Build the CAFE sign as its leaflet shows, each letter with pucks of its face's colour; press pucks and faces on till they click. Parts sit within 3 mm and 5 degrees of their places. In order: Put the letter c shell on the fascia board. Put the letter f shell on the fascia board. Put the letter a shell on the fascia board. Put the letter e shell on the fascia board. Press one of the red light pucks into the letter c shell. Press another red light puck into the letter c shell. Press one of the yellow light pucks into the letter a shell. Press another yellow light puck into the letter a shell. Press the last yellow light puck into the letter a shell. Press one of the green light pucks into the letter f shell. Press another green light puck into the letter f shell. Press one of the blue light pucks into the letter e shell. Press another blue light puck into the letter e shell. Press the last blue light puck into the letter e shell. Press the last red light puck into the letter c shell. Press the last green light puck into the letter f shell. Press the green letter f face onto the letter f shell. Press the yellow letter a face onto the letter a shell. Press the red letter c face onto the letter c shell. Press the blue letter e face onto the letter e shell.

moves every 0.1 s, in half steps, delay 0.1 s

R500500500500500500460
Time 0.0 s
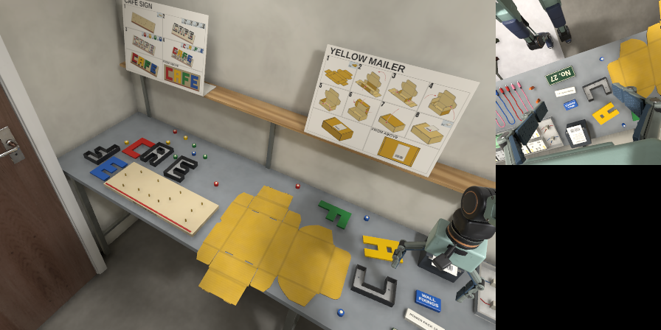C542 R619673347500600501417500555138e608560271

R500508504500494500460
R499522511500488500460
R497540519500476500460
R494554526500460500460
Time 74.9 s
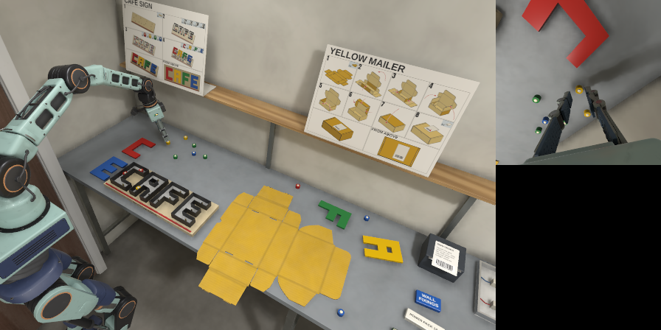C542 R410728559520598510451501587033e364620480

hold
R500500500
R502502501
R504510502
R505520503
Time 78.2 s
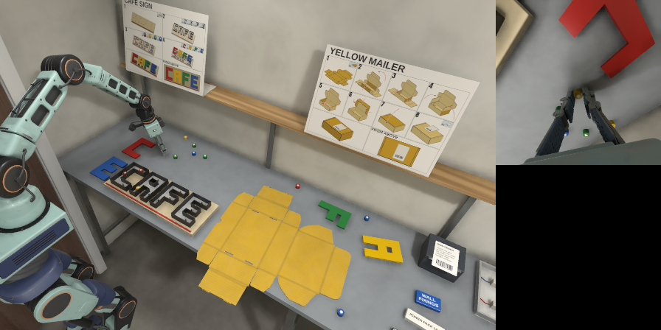C542 R411736542520597511451500587023e364610476

R500500500499500502500
R502500501492500512500
R504500502487500521500
R504500502487500527500
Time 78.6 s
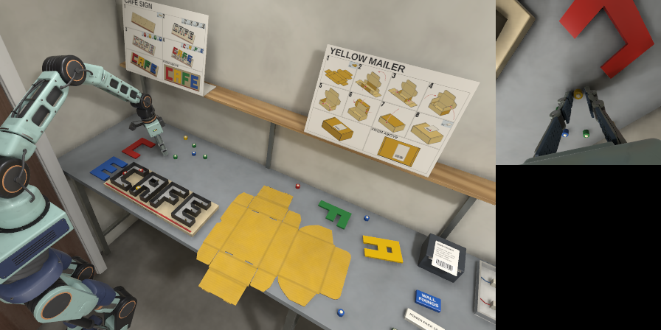C542 R411736542517598509451500587029e367611476

R502500501487500525500
R502500501492500516500
hold
hold
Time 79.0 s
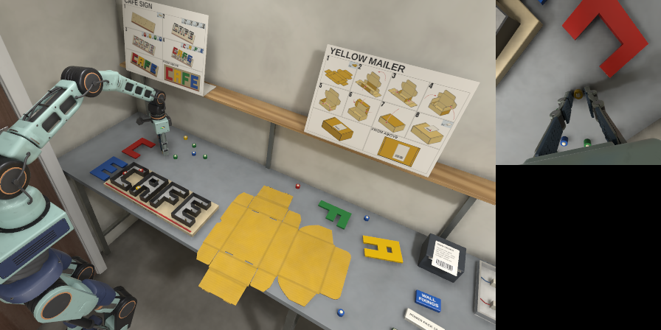C542 R412736542500600500451500587029e377619476

hold
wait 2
R500500500500500500480
hold
hold
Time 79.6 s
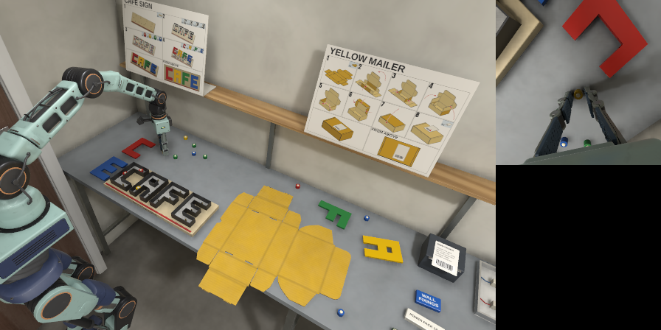C542 R412736542500600500451500587029e377619476

hold
hold
hold
hold
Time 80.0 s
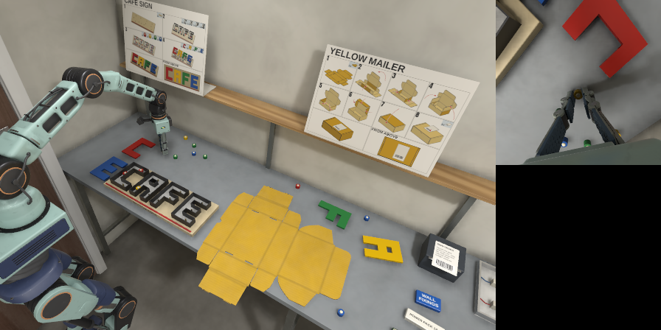C542 R412736542500600500451500587018e377619476

hold
R499482497
R500464491500502500500
R501450467500512500500
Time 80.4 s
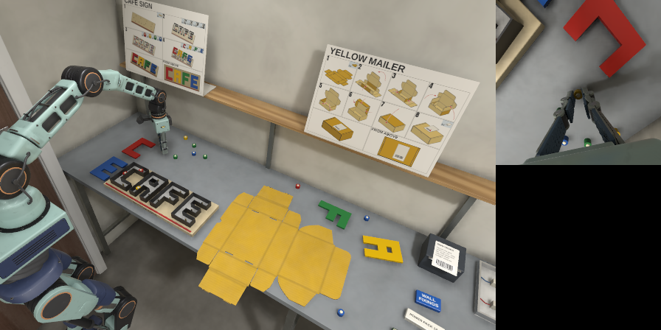C542 R411733542500600500451500587018e377618476

R503448436500524500500
R501460404500536500500e480412463
R501478382497546501500
R501488373497552501500
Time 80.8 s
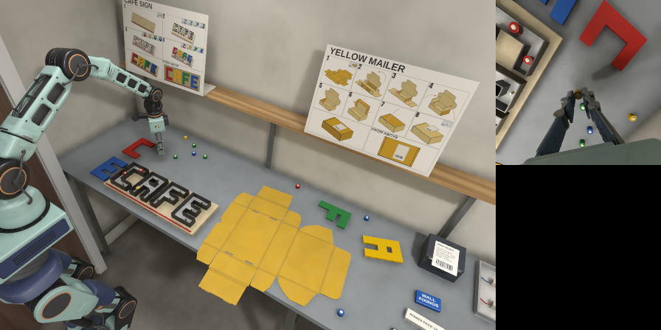C542 R412724525500600501471499596018e374602469

R501488373497556501500
R501488373497558501500
R500488375497558501500
R501490373497556501500
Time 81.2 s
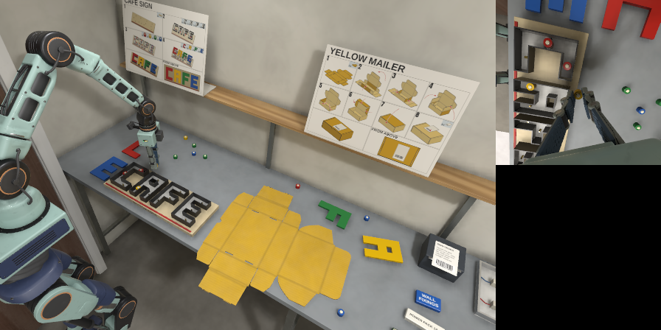C542 R412721498500600501512499599018e371586459

R500490375497552501500
R501492391497540501500
R501498409497530501500
R501510440497518501500
